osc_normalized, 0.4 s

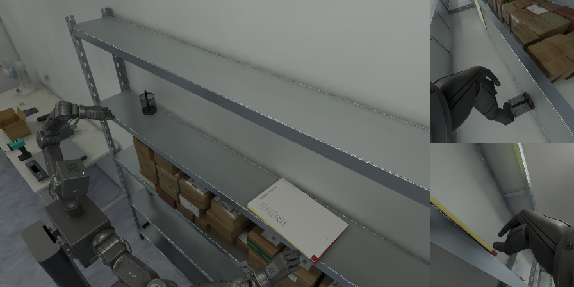R 426 -808 1466, 88 -41 -24, 22 -10 97, 5, tips 13 26 104, 13 52 106, 5 37 62, -8 34 55, -18 33 50. L 407 222 1543, 86 28 -43, -31 95 0, 26, tips 13 -13 91, 13 -66 91, 5 -37 62, -9 -34 56, -18 -33 50. Camera -66 -915 2298, 56 52 -64, 68 -74 -1

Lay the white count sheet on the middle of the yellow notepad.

[-0.239, 0.009, -0.043, -0.005, -0.003, 0.004, 0.85, 0.000, 0.000, 0.000, 0.000, 0.000, 0.000, 0.000, 0.000, 0.000, 0.000, 0.000, 0.000, 0.000, 0.000, 0.000, 0.007, 0.004, -0.002, 0.000, 0.000, 0.001, 0.35, 0.000, 0.000, 0.000, 0.000, 0.000, 0.000, 0.000, 0.000, 0.000, 0.000, 0.000, 0.000, 0.000, 0.000, 0.000]
